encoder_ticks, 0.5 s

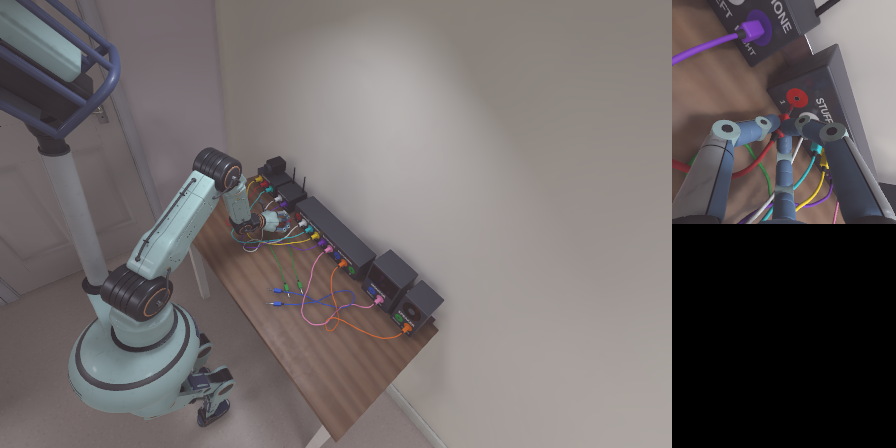R joints -23 46 115 29 -52 50, 588 172 859, 88 -1 -47, 23 -86 45, 6, tips 0 -14 145, 4 2 142, -12 7 146. Torso joints 269. Base. Camera -31 -554 1889, 56 41 -72, 72 -67 18
1784,2567,3354,2376,1451,2612,6,0,-14,145,4,2,142,-12,7,146,269,0,0,2048

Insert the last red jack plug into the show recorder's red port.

1789,2592,3325,2365,1429,2617,2,-1,5,134,-4,-3,137,10,-14,126,269,0,0,2048
